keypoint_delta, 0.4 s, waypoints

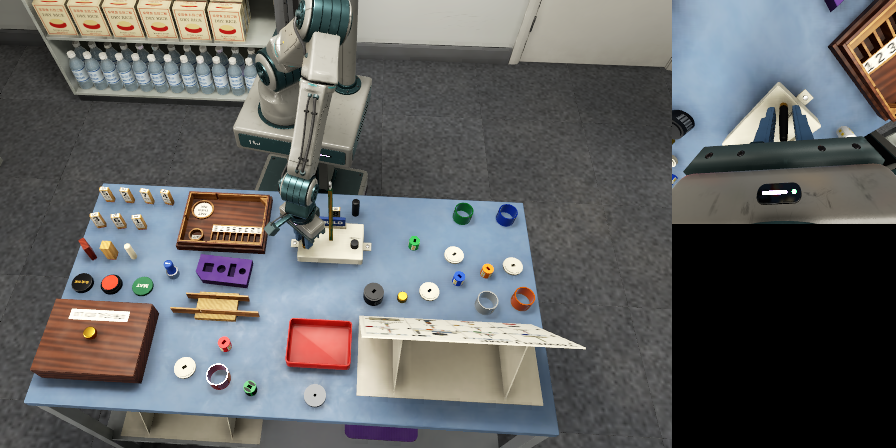R -82 1170 695, 0 100 0, -72 0 69, 24. Base. Camera 1234, 0 84 54, 100 0 0

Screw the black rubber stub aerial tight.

R500500499511499535487499467 B500500500
